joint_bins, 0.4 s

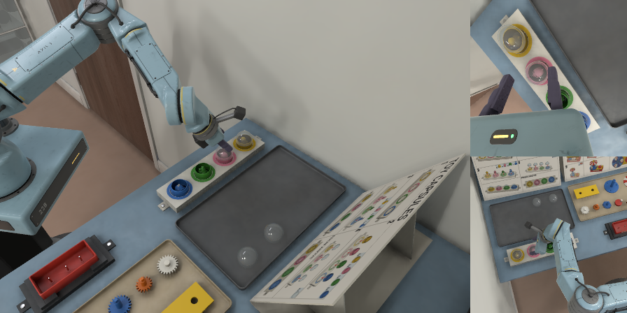R joints -58 70 -75 109 89 76 70, 629 160 94, 48 26 -84, 47 -88 0, 60. Torso joints 513. Base. Camera 755 -503 742, -11 69 -71, 99 15 -1

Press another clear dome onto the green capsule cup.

153 115 115 104 97 134 153 213 127 128 128 128
